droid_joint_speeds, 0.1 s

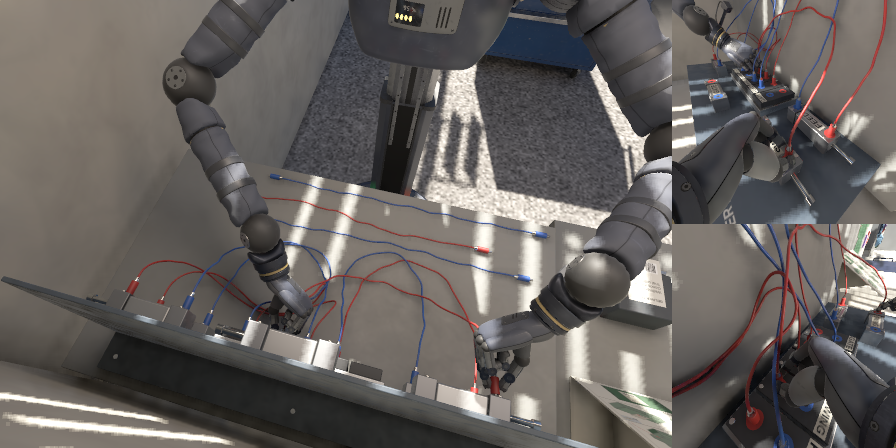R joints 54 36 -86 77 43 -20 -54, 643 -147 67, 79 -16 -60, -3 95 -30, 0, tips 17 36 124, 16 57 126, 7 45 63, -10 43 56, -22 41 51. L joints 48 46 -54 88 70 -45 -89, 654 233 196, 76 14 -63, 7 95 29, 0, tips 18 -37 124, 16 -59 126, 7 -45 62, -10 -43 56, -22 -42 51. Torso joints 864. Base. Camera 780 11 848, -46 -13 -88, -24 97 -1

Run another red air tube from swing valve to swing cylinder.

[0.00, 0.00, 0.00, 0.00, 0.00, 0.00, 0.00, 0.99, 0.000, 0.000, 0.000, 0.000, 0.000, 0.000, 0.000, 0.000, 0.000, 0.000, 0.000, 0.000, 0.000, 0.000, 0.000, 0.01, -0.01, 0.00, -0.02, 0.01, 0.00, -0.01, 1.00, 0.000, 0.000, 0.000, 0.000, 0.000, 0.000, 0.000, 0.000, 0.000, 0.000, 0.000, 0.000, 0.000, 0.000, 0.000, 0.000, 0.000, 0.000, 0.00]
